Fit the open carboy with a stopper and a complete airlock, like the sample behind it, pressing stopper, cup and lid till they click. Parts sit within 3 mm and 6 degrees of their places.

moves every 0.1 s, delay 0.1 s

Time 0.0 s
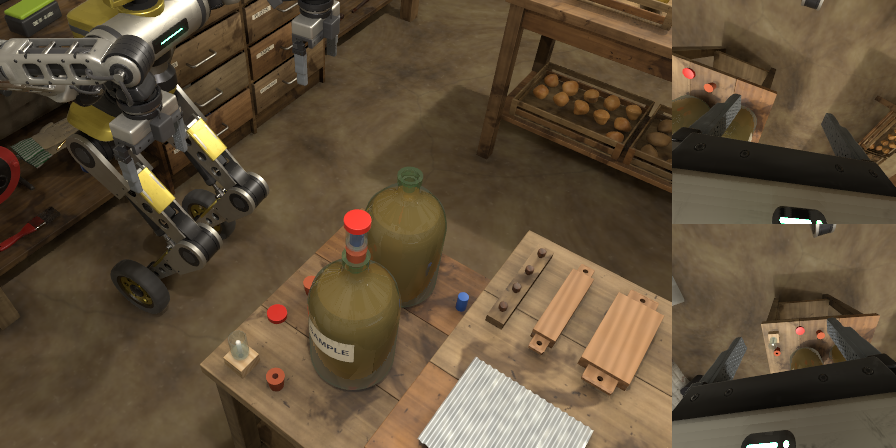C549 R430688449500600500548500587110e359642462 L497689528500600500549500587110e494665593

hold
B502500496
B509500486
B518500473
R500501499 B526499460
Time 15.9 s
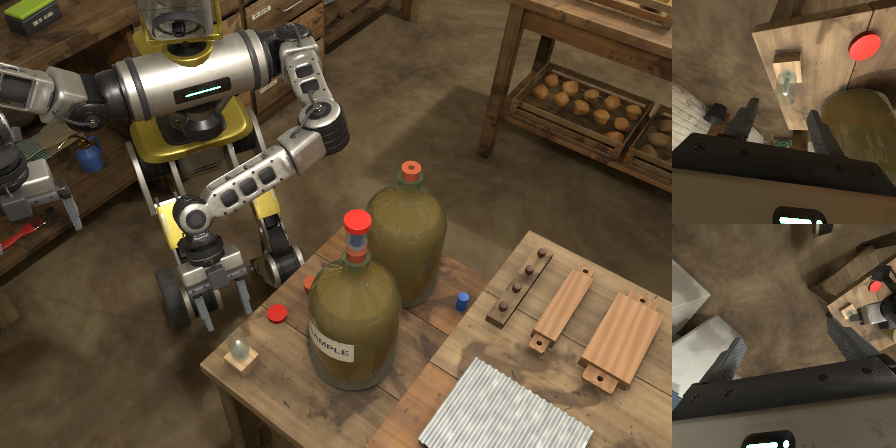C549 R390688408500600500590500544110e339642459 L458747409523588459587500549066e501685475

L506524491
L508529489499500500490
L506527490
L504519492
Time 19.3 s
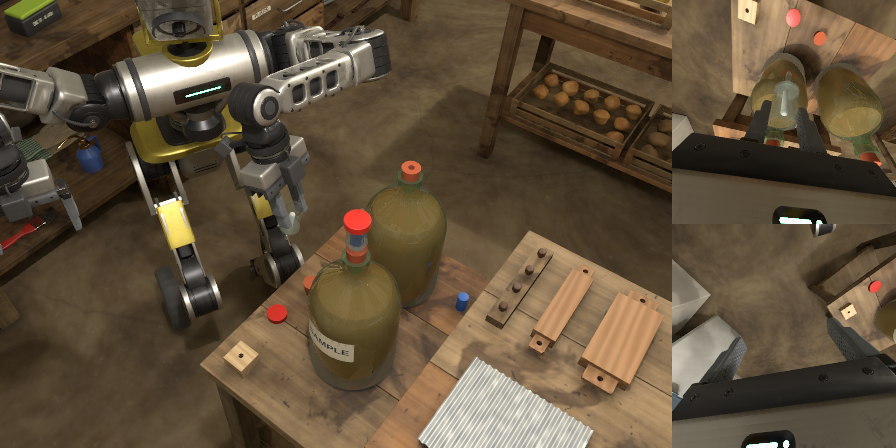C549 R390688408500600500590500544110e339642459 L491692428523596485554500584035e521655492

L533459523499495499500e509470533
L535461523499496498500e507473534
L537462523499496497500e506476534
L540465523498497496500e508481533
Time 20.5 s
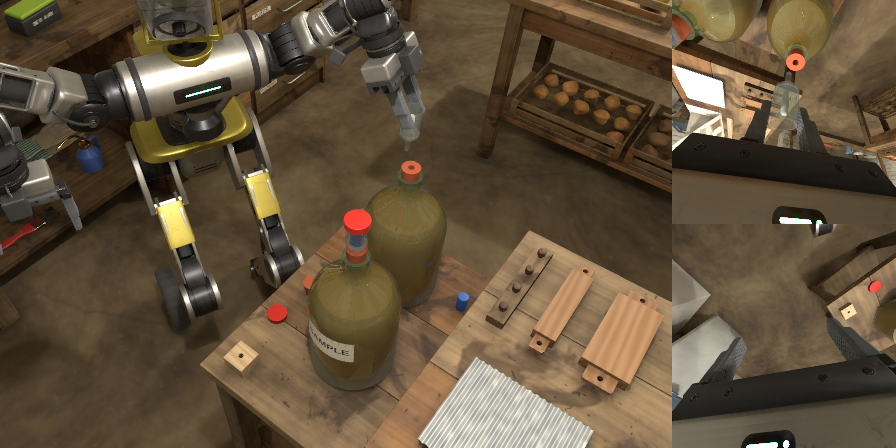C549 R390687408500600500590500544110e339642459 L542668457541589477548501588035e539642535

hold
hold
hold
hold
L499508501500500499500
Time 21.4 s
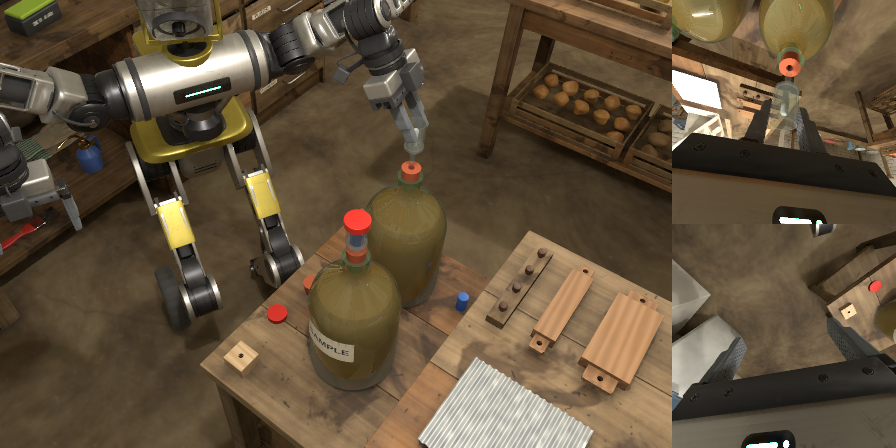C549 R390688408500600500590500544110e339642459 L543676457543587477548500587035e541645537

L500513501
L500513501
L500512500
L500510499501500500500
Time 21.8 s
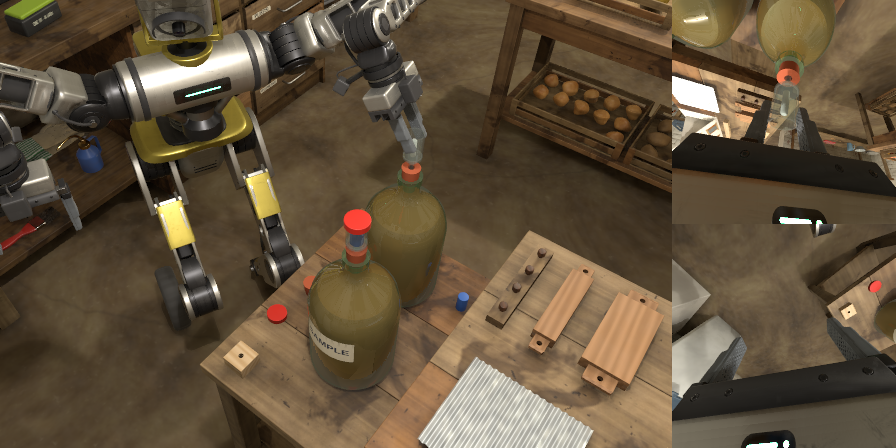C549 R390688408500600500590500544110e339642459 L543681457543587477548500587035e543646537

L501508499502500500500
L501507499502500501500
L501509499
L501511499502500501500
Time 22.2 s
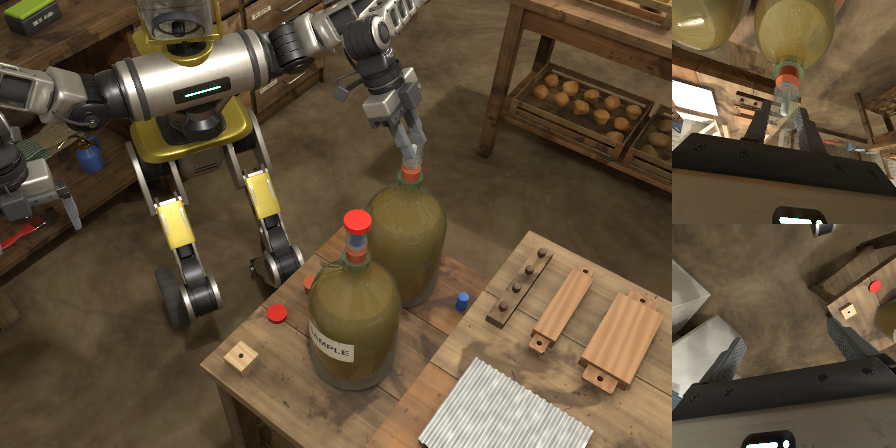C549 R389687408500600500590500544110e339642459 L543683457543588478548499587035e543647536

hold
hold
L501508500e499499501
L501505500501500500519
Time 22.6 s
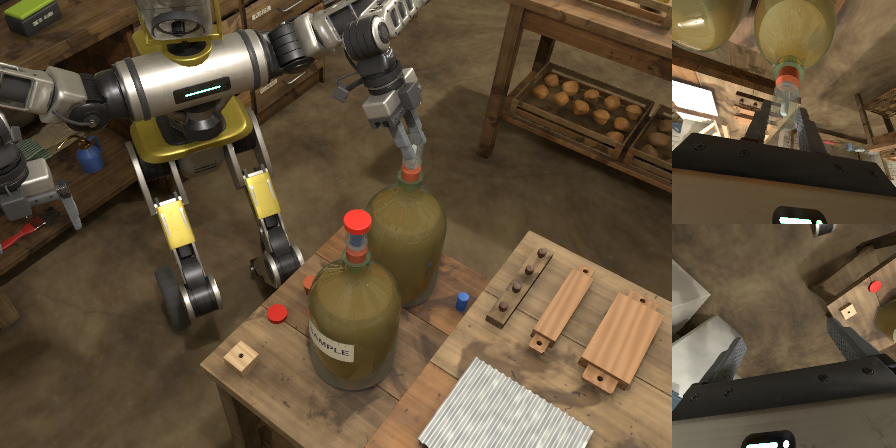C549 R389688409500600500590500544110e339642459 L543684457543588478548499588035e543647536

L500503500
L500501500500500500500
hold
hold
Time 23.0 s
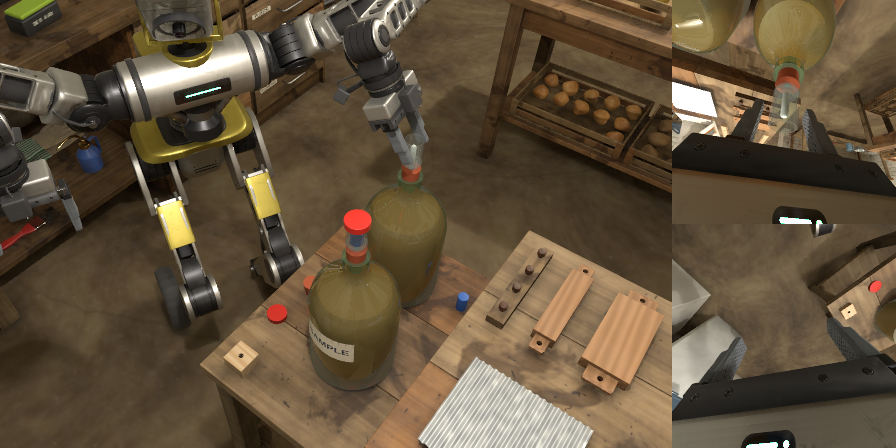C549 R390688408500600500590500544110e339643459 L543684457543588478548499588054e543647537

hold
hold
hold
L500491500
L501481500500499502500
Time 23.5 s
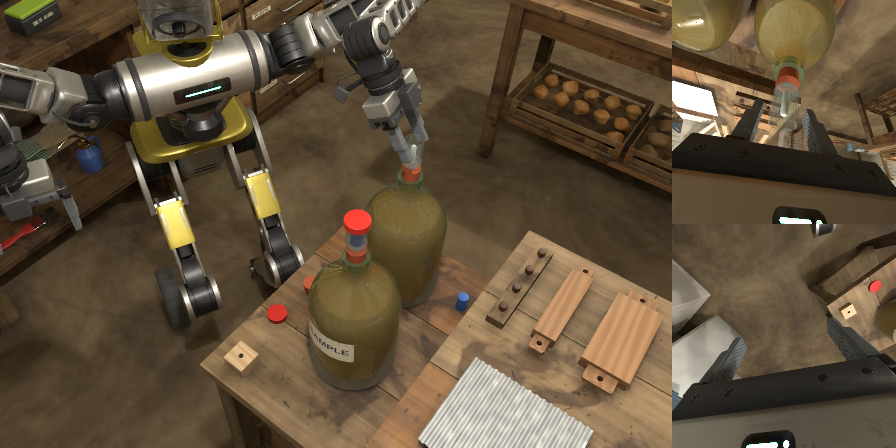C549 R390688408500600500590500544110e339642459 L543684457543588478548499588054e543647537

L503476502502494505500
L507476504504489508500
L513479506504487510500
L519484508504486510500
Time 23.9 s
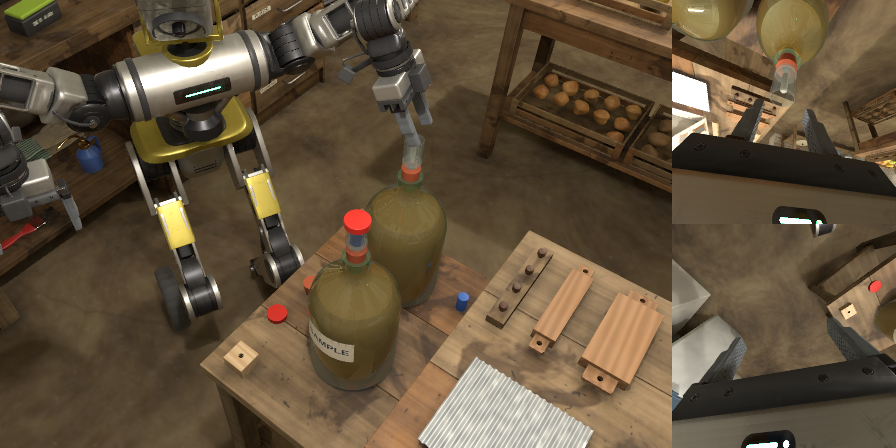C549 R390688408500600500590500544110e339642459 L545674458537592485539500592054e540644535

L525492510504485511500
L527498510504485511500
L527506510503485511500
L526512509502485511500
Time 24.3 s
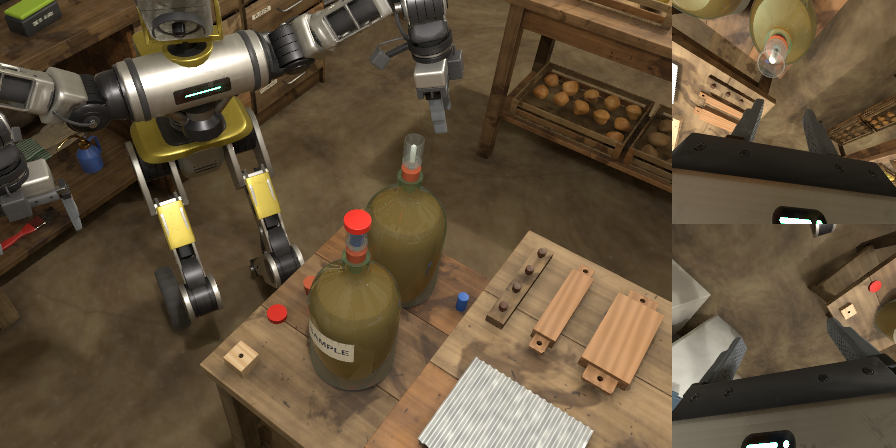C549 R390688408500600500590500544110e339642459 L555671463523597496518500598054e540644532

L524518508502485512500e507509499
L522522506501486512500
L519526505500486511500
L517529504500485511500
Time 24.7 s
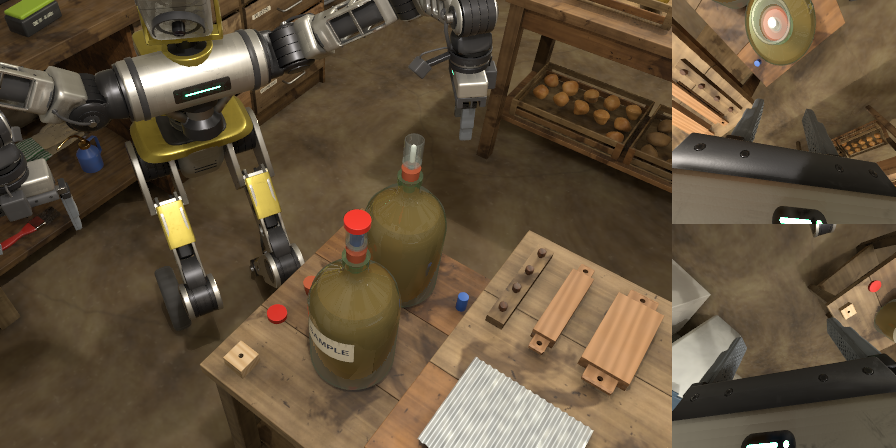C549 R390688408500600500590500544110e339642459 L564679466506600501497500600054e543649531

L514529503499485512500
L512530501498485512500
L511532500497485511500
L510534499497486511500
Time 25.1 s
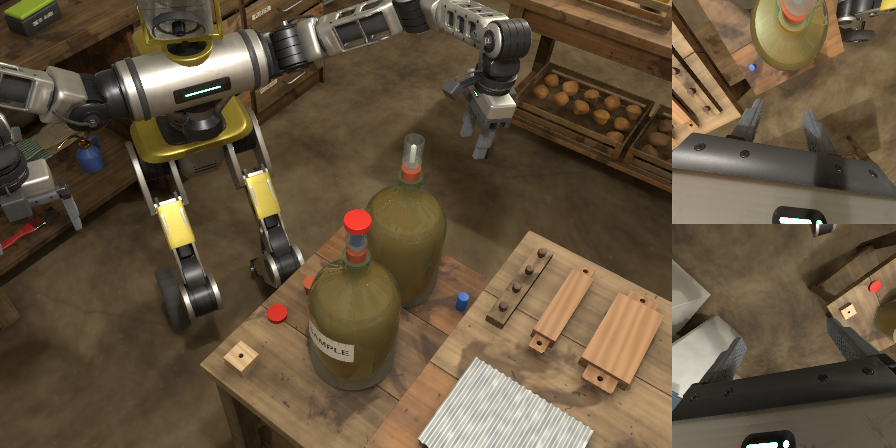C549 R390688408500600500590500544110e339642459 L570692467489599498475499597054e548656532

L509534498496486511500
L508535496496485511500
L507535495495485511500
L506536494494485510500
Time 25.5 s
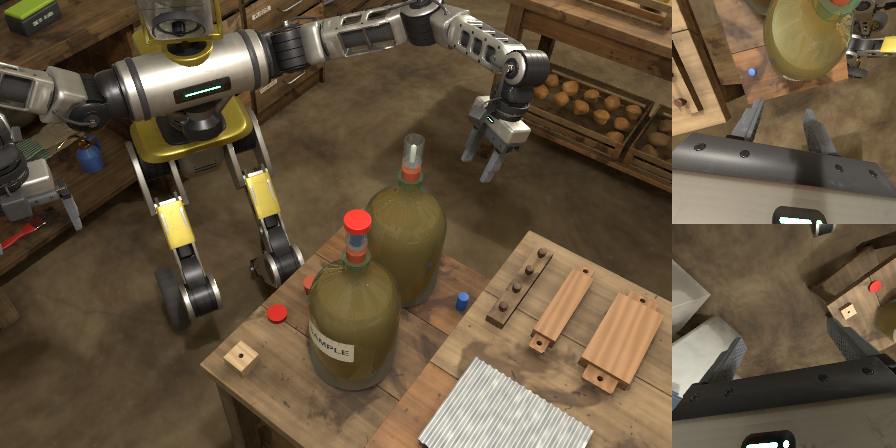C549 R390688408500600500590500544110e339642459 L574706466474596488454499589054e552665534

L506537493494486510500e506518509
L505538492493486510500e506518508
L505538490493485509500e505519509
L504538489492485509500e505520509
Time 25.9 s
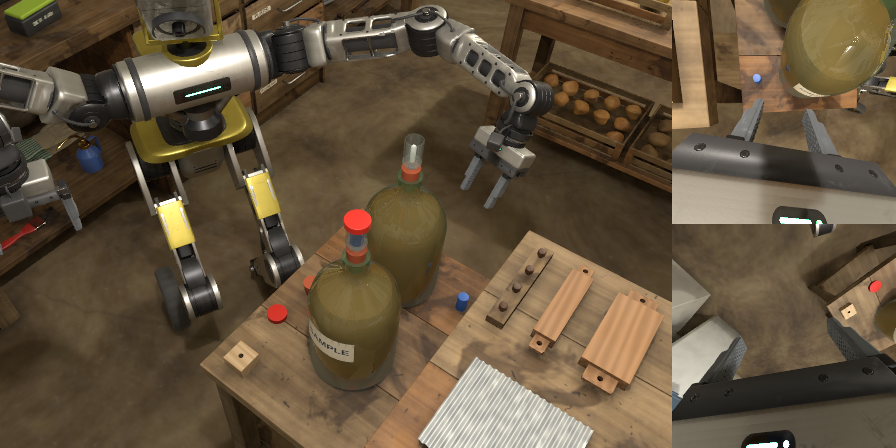C549 R390688408500600500590500544110e339642459 L576722463465589472436499577054e555673538

L503539487491485509500
L502540486491485508500
L501540484491485507500
L500540481490486507500
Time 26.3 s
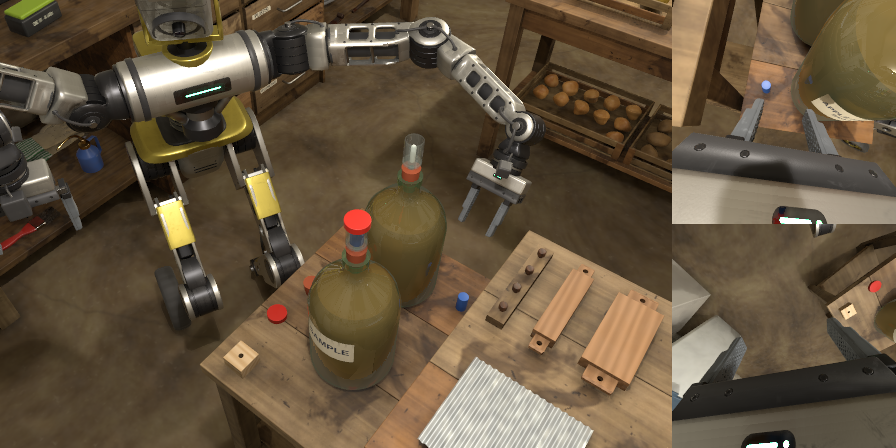C549 R390688408500600500590500544110e339642459 L578741457463579451419499559054e557684541

L499539479490486506500
L498537478490486505500
L496529481492489504500
L496520486495492503500
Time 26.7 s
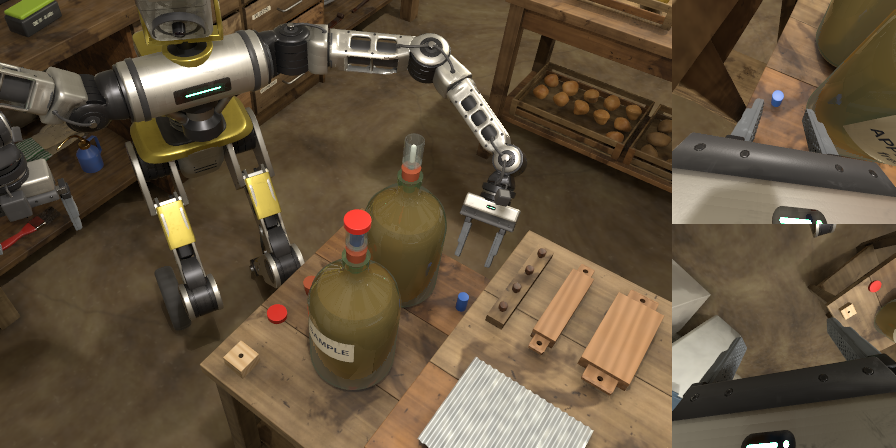C549 R390688408500600500590500544110e339642459 L578756449468570436410500544054e557691541

L498509492497496501500
L499503497
hold
hold
L498504496
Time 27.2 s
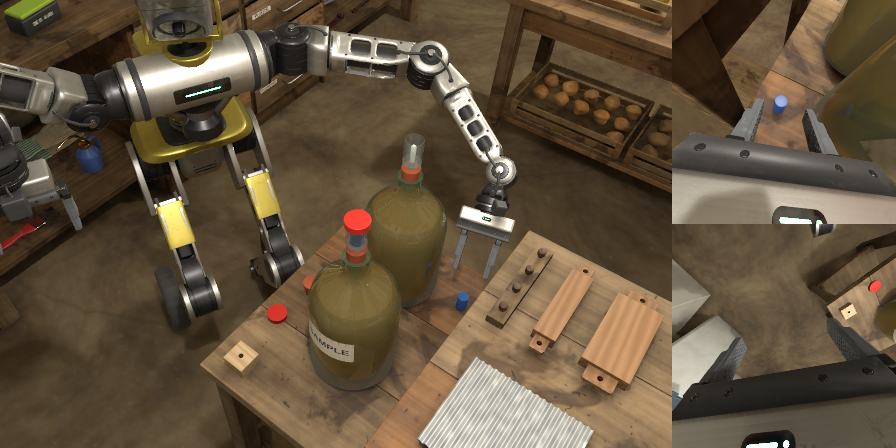C549 R390688408500600500590500544110e339643459 L577759446471567431408500539054e557695540

L496509491499500500494
L494516485
L493520482499500500493
L493518484
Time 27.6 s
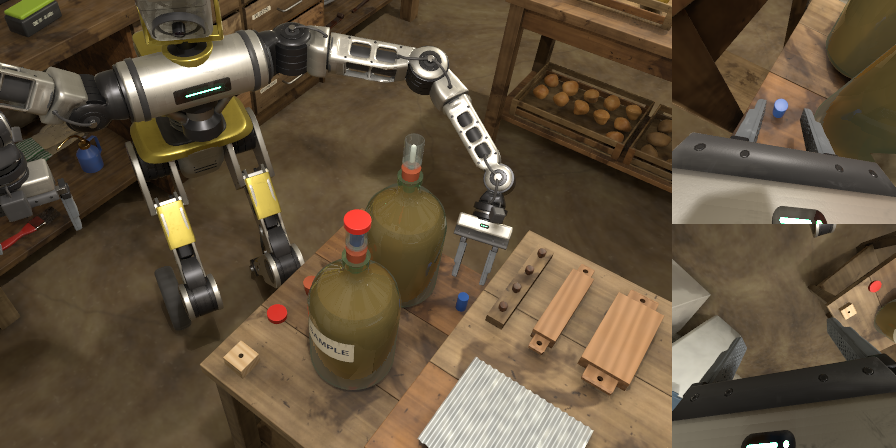C549 R390688408500600500590500544110e339643459 L575764442470566431408500539041e555699534

L495513489
L498506495
L500502498
hold
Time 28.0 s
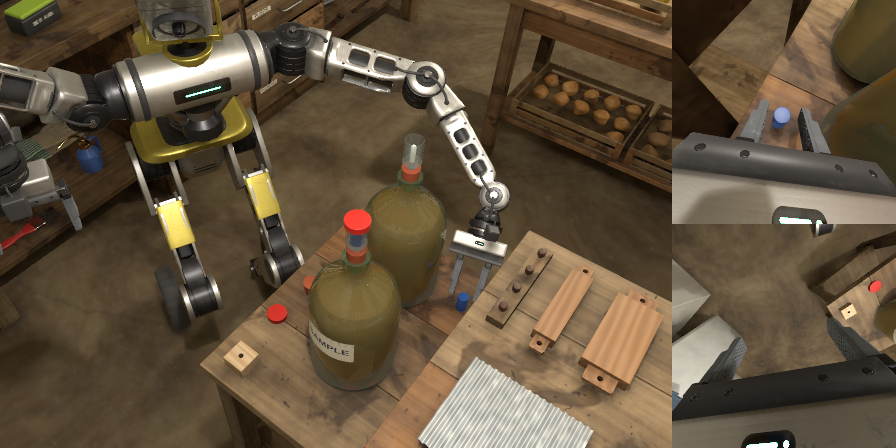C549 R390688408500600500590500544110e339642459 L574769438471566431408500539041e554702530

L499500500500500500460
hold
hold
hold
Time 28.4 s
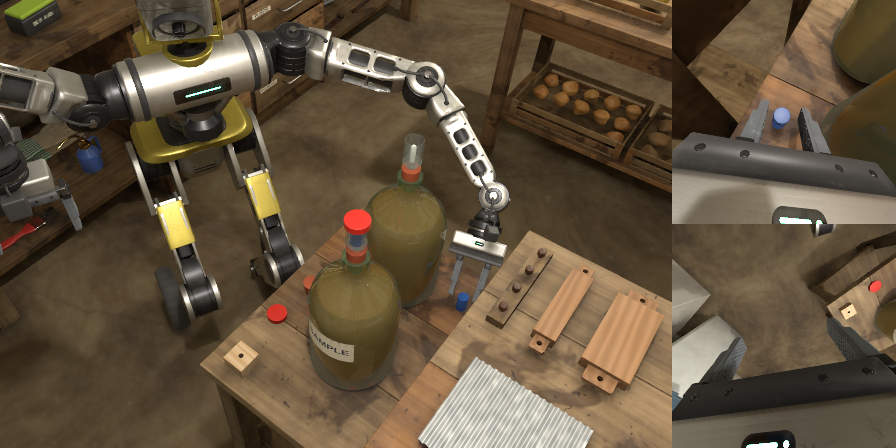C549 R390688408500600500590500544110e339642459 L574769438471566431408500539041e554701530

hold
hold
hold
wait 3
L500493500
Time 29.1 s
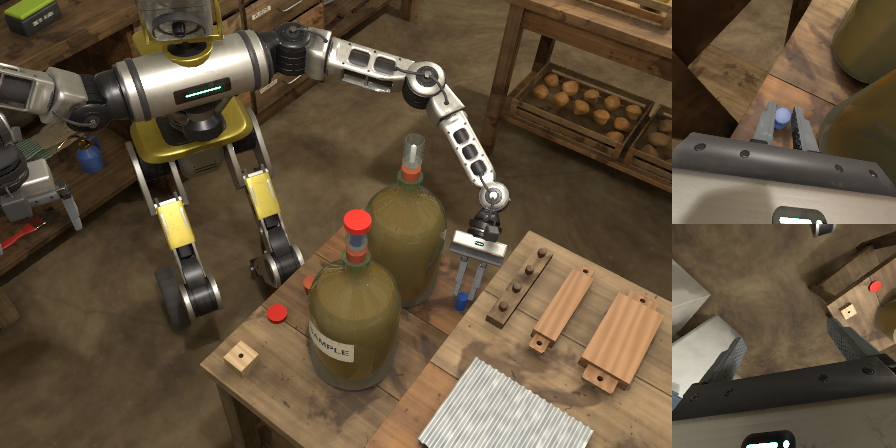C549 R390688408500600500590500544110e339642459 L574769438471566431408500539022e554701531

L501484501e503488503
L504475508500500501500e504482513
L507469517e506480522
L509462523499501501500
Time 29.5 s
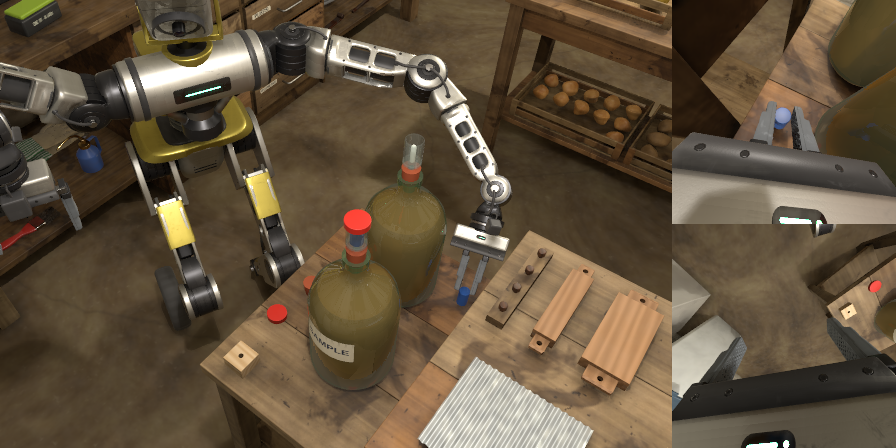C549 R390688408500600500590500544110e339642459 L574763439470565430408500539022e555697533

L509455525
L507452524499501501500
L505450522
L504449518499501501500
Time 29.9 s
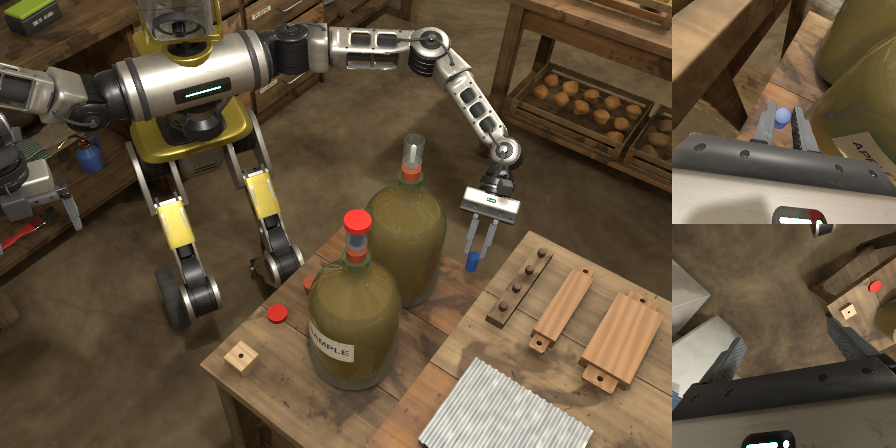C549 R390688408500600500590500544110e339642459 L578742450469564430408500540022e557687549

L502448516
L499447512
L497446509
L494446507500501500500e498486507
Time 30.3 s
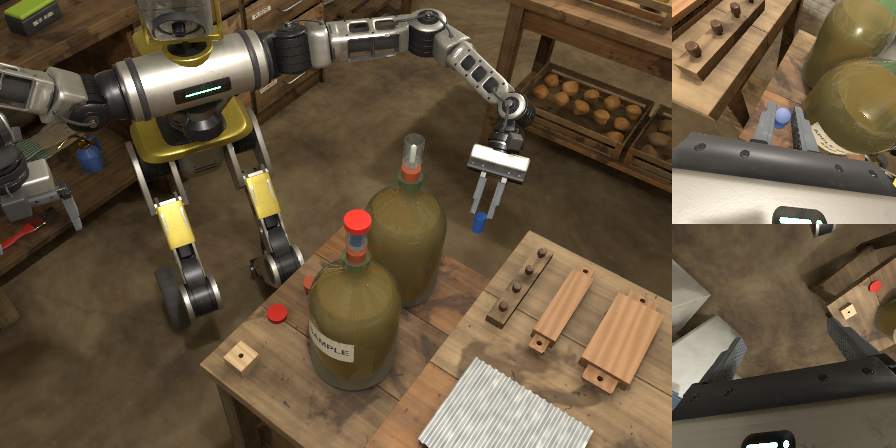C549 R390688408500600500590500544110e339642459 L578719457469563429408500540022e556683557

L492446505e498484503
L489447502
L486448499
L483448497
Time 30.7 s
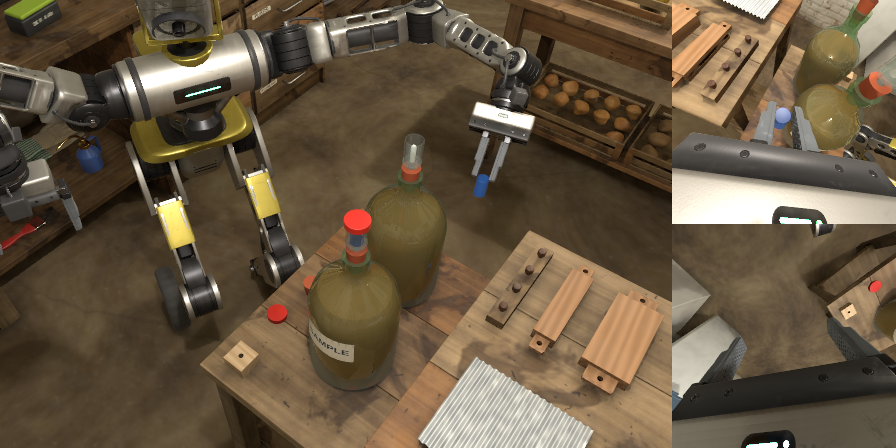C549 R390688408500600500590500544110e339642459 L575699458468563429409500541022e555678557

L480449496
L476451495
L473453494501501500500
L469456494e493477492
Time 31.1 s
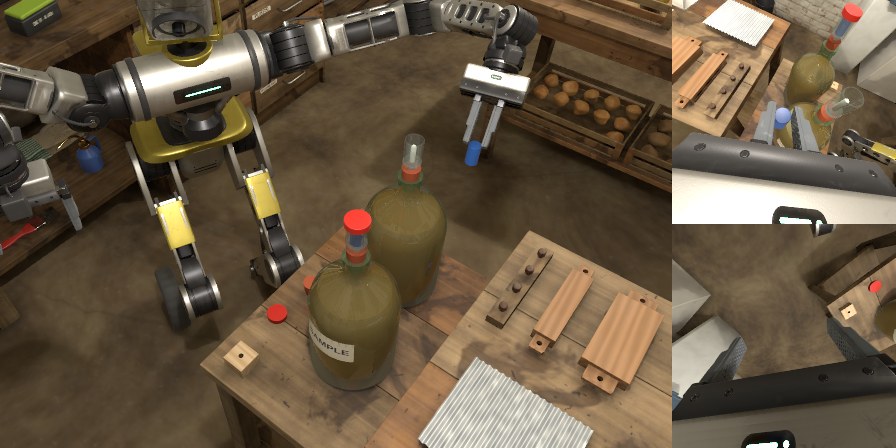C549 R390688408500600500590500544110e339642459 L566678456468563430409500541022e554671554

L464460496501500499500
L459470500
L457481504501500499500
L467496507
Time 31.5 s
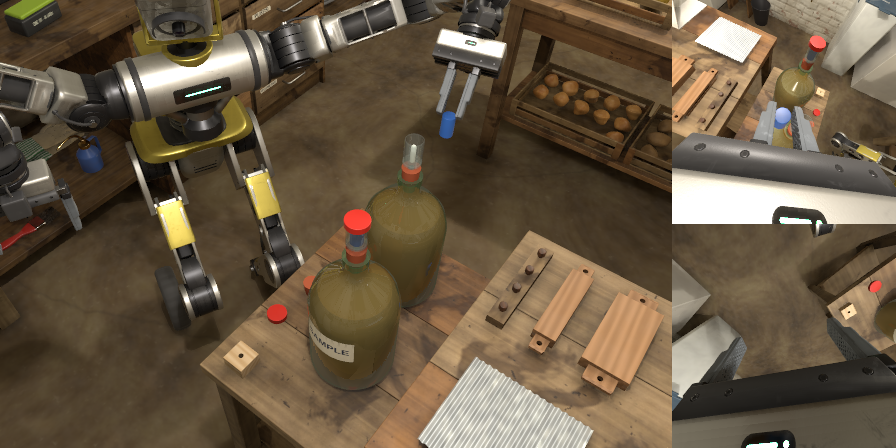C549 R390688408500600500590500544110e339642459 L551661454469565431409500541022e552663552

L479507507
L491509504
hold
hold
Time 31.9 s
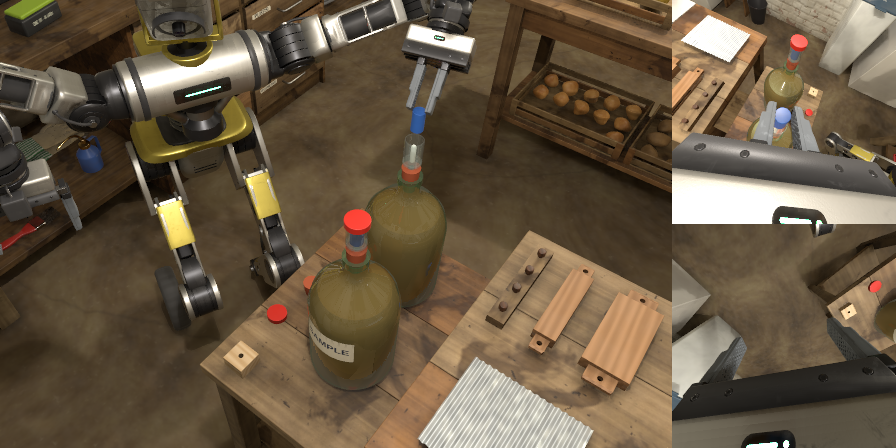C549 R390688408500600500590500544110e339642459 L541662456469566431409500541022e552664555

L500500500501500500500
hold
hold
L500505500499500499500
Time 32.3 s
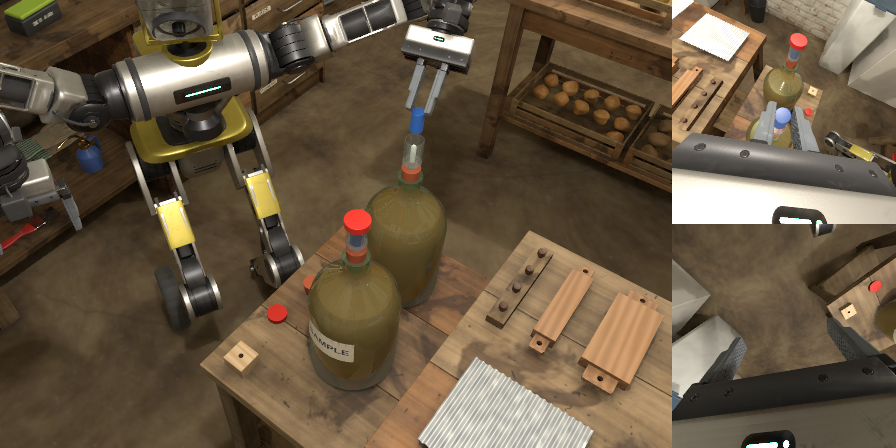C549 R390688408500600500590500544110e339642459 L541662456469566432409500541022e552664555

L499511500498500498500
L500517500
L500521500
L500522500
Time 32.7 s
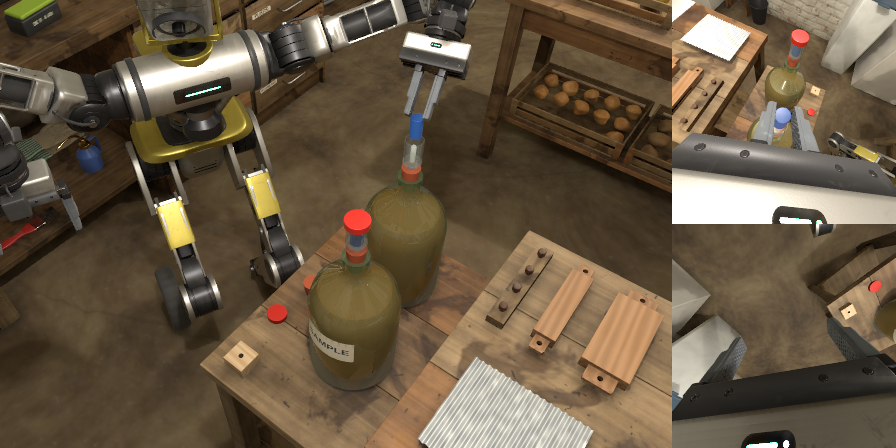C549 R390688408500600500590500544110e339642459 L541666456470566431409502541022e553666557

L500519500
L500515500
L500511500500500500510
L500506500500500500505
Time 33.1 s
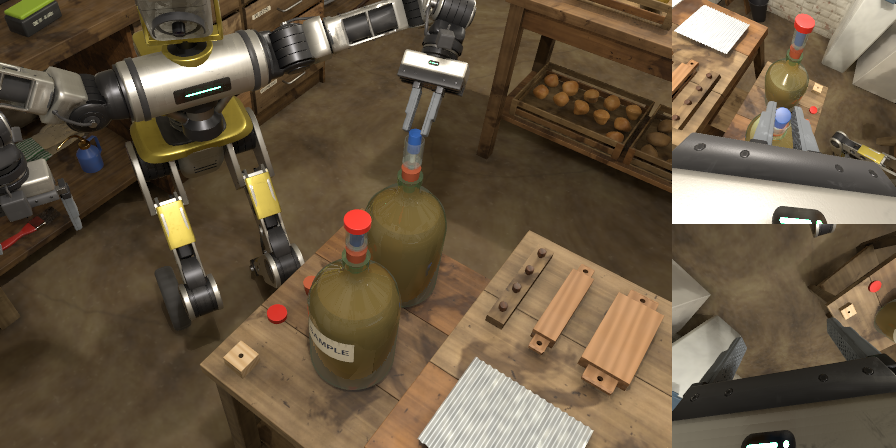C549 R390688408500600500590500544110e339642459 L541675456470566431409502541022e554671559

L500502500
hold
hold
hold
L500490500501500501515
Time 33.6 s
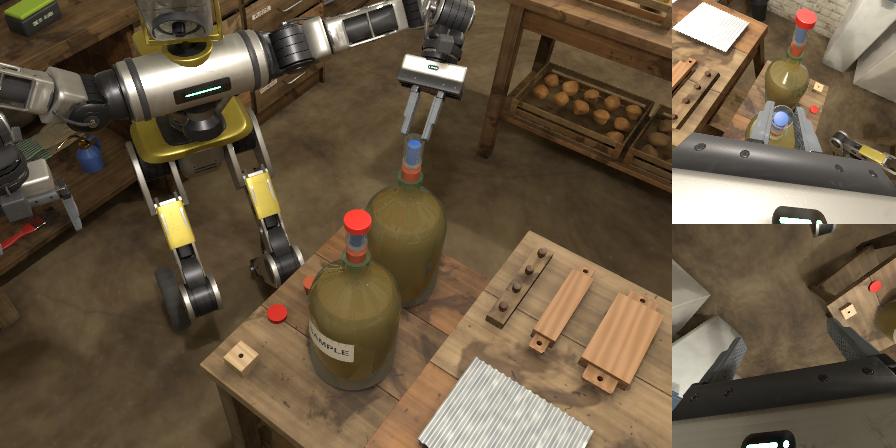C549 R390688408500600500590500544110e339642459 L541676456470566431409502541027e554671559

L497481499502501501530e497486492
L485476496505505498500e494475483
L472480492509508495515
L460494488512510493500
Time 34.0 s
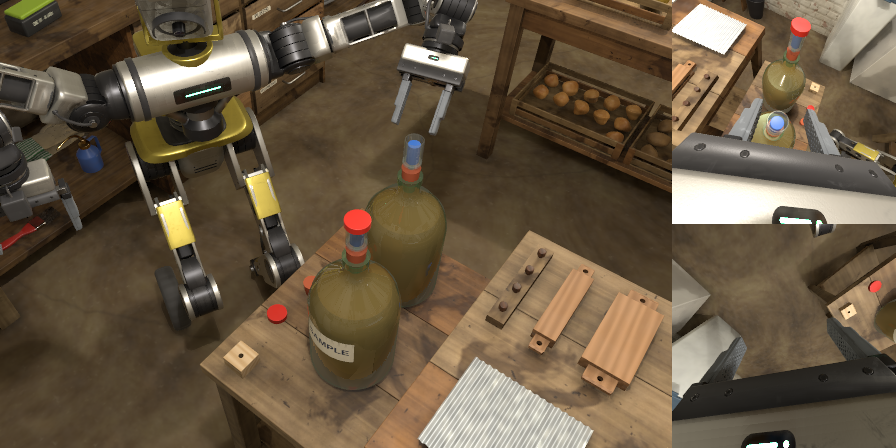C549 R390687408500600500590500544110e339642459 L537668455468570436411501545070e552662552

L453511486513511492500
L453526486512512492500
L457534487512512491500e488485468
L461540489511512490500e487487468
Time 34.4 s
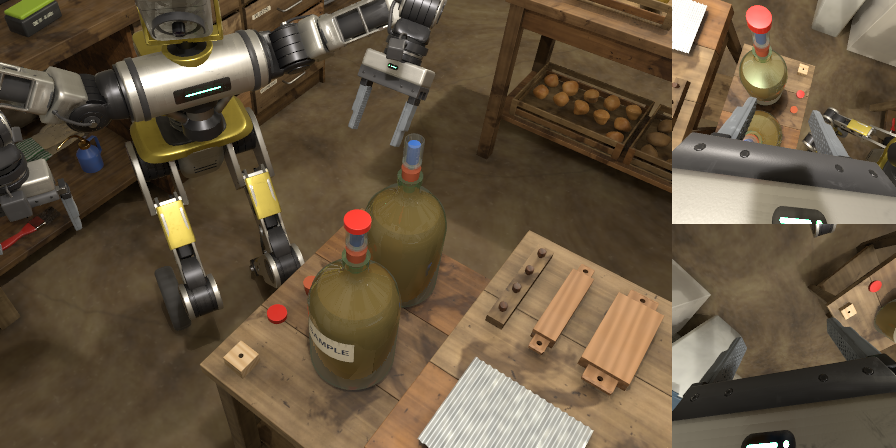C549 R390688408500600500590500544110e339642459 L518674449467583456420500560072e547654537

L464542490511512490500e486491467
L467545492510512490500e486495465
L469546492510512489500e484497464
L471547492509512488500e481498462
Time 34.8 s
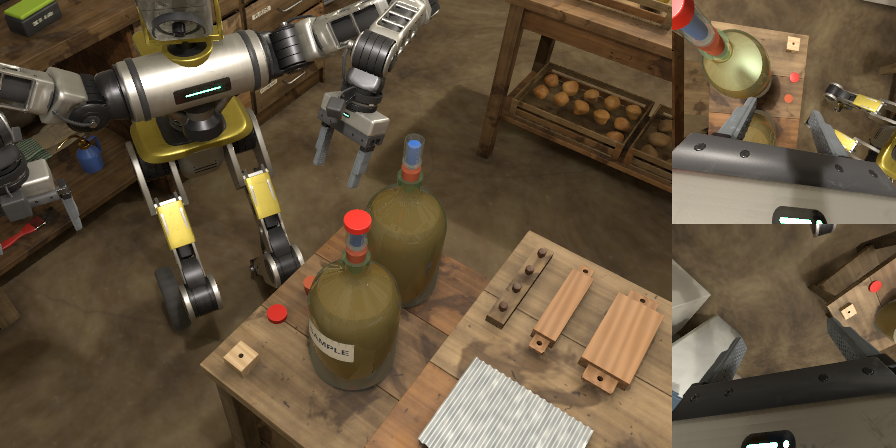C549 R390688408500600500590500544110e339642459 L505690445473593474430500571072e543651526

L473548492509512488500e479501461
L474548493508512488500e476503461
L475549493508512488500e473506461
L476549493507512487500
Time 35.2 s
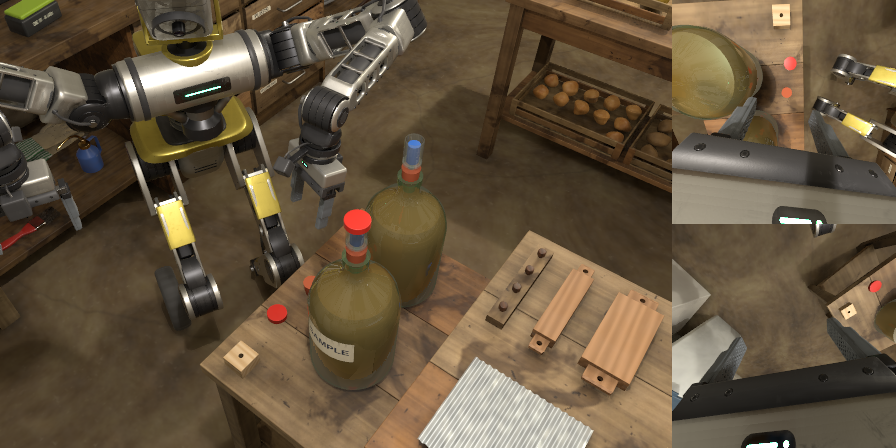C549 R390688408500600500590500544110e339642459 L493710441487599491444500583072e535651509

L477549493506512487500
L477549493505513487500
L478549493505513486500
L479550493504512486500
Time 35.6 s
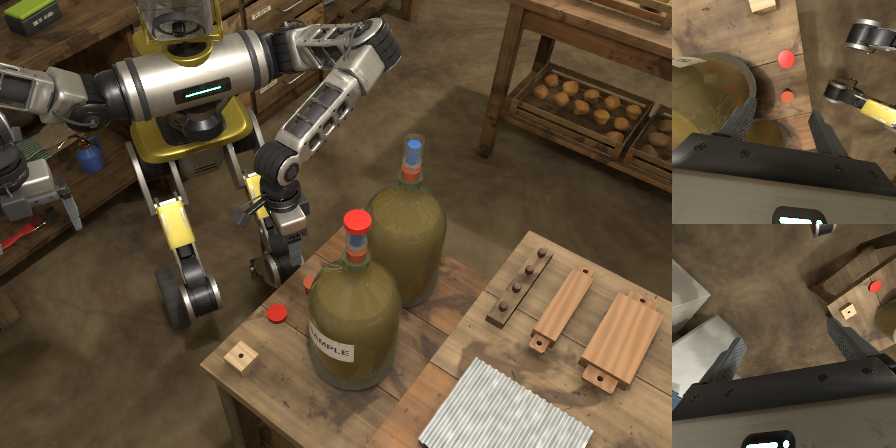C549 R390688408500600500590500544110e339642459 L483731438505600502460500592072e522657492

L481550493503512486500
L483550493503512486500
L486548493502512487500e463537478
L492539495501510489500e478537486
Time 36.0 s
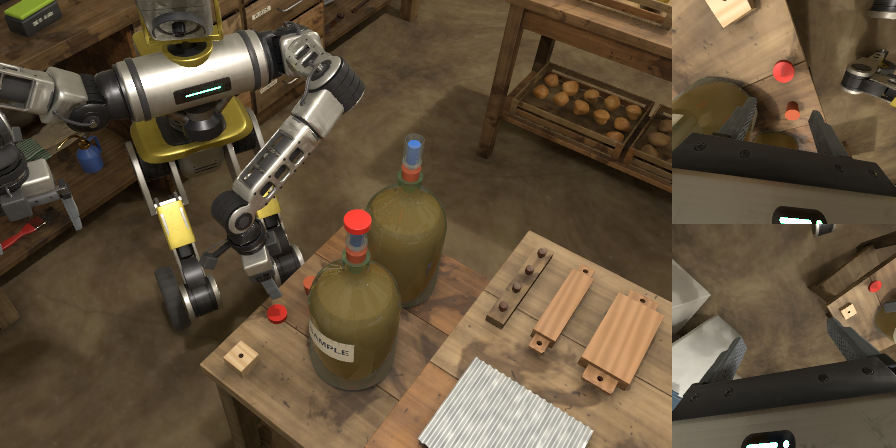C549 R390688408500600500590500544110e339642459 L475753434526596506477500597072e504668479

L498527497500507493500e489528492
L501514499500503496500e496515497
hold
L500500500
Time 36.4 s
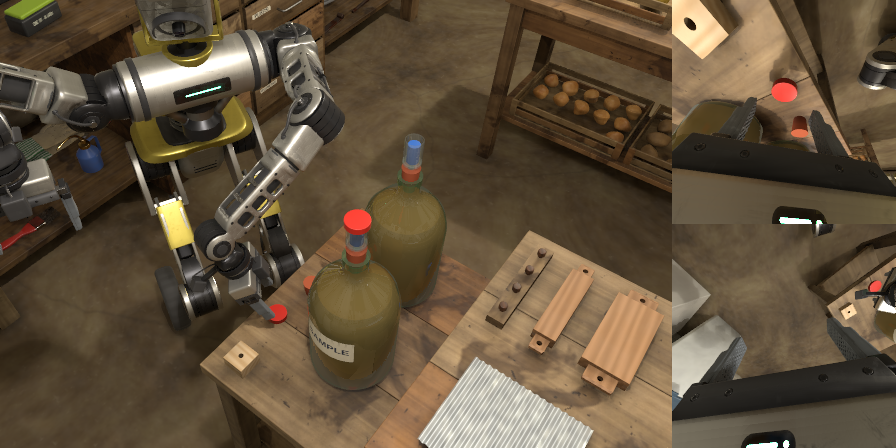C549 R390688408500600500590500544110e339642459 L473765433538592505488500599072e498680474

hold
L500500500
L502505500
L504512500500500501494e505512499
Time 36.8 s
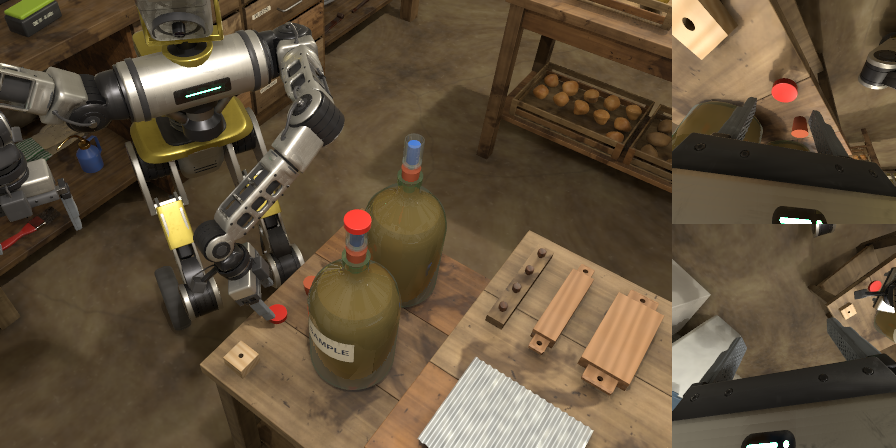C549 R390688408500600500590500544110e339643459 L473766433538592505488500599072e498680474

L507521500
L509526500500500501495e507520500
L508523500e505518500
L505516500
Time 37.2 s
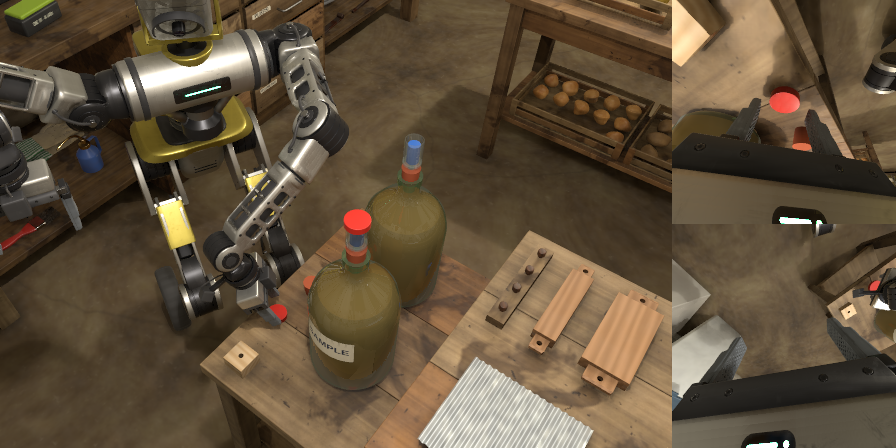C549 R390688408500600500590500544110e339642459 L477775433537593505488499599061e501688474

L502508500
L501503500
hold
L500500500500500500460
L500500500500500500460
L500500500500500500460
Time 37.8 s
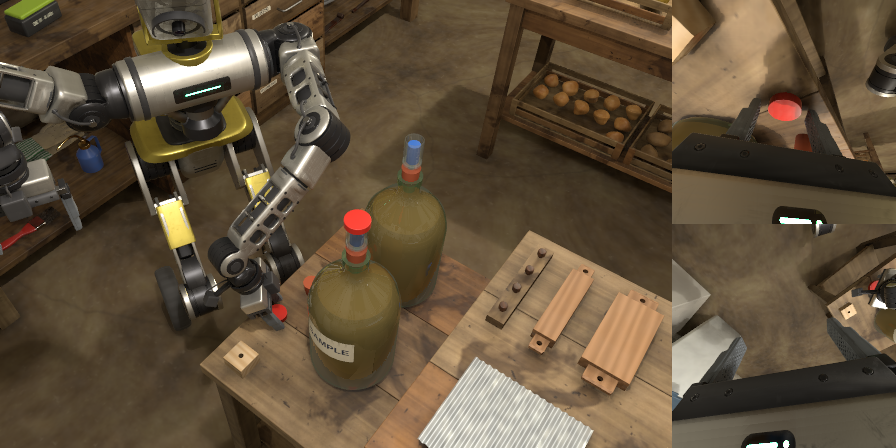C549 R390688408500600500590500544110e339642459 L477778433537593505488500599061e501690474

hold
hold
hold
L500500500500500500460
L500500500500500500490
L500500500500500500490
L500500500500500500490
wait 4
L500490500
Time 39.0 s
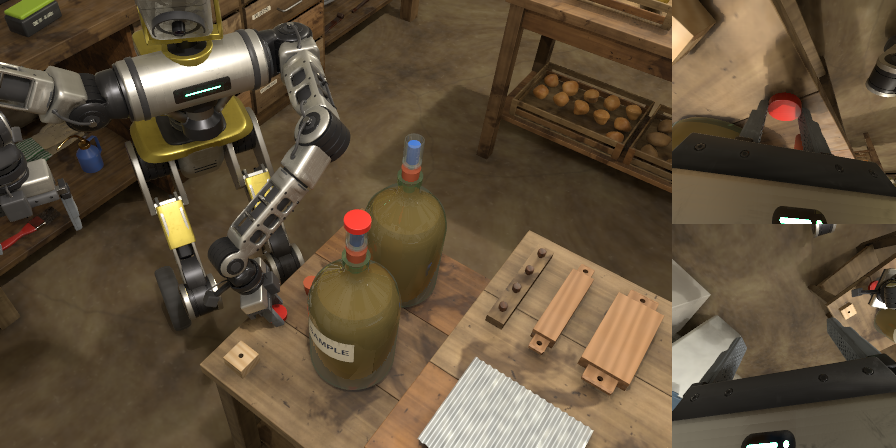C549 R390688408500600500590500544110e339642459 L477778433537593505488500599042e501690474

L501479500499502499500
L507465501499507498500
L514455503500511498500
L520450504501513498500
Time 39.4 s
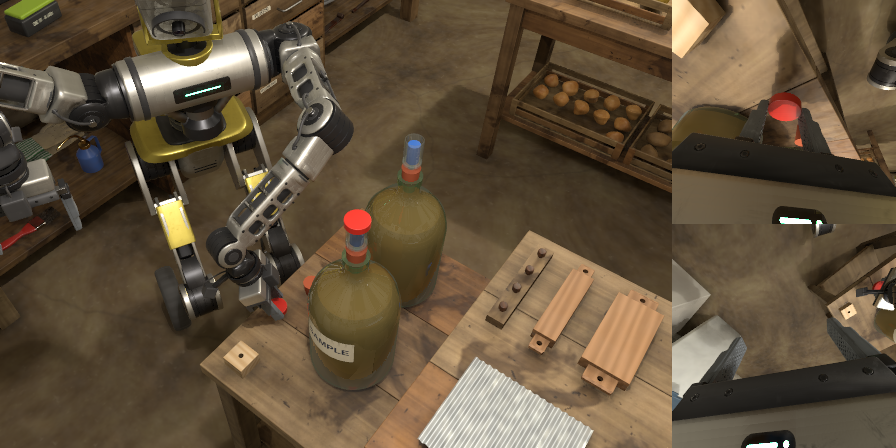C549 R390688408500600500590500544110e339642459 L479767433539592501495501600042e506679476

L523450505501513497500
L524450505500512497500
L523450505500511498500
L523450505500511498500
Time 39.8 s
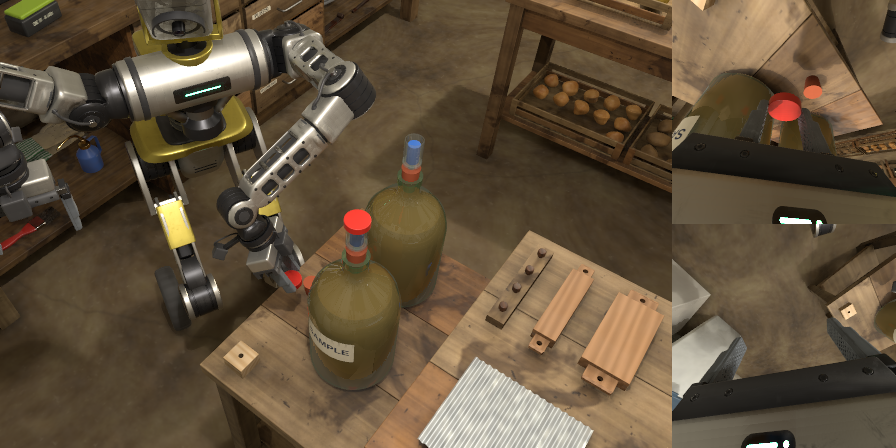C549 R390688408500600500590500544110e339642459 L489745436542591494514501599042e516664485

L523450505500511498500
L522450505500510498500
L522450506500509499500
L522450506500509499500e516477530
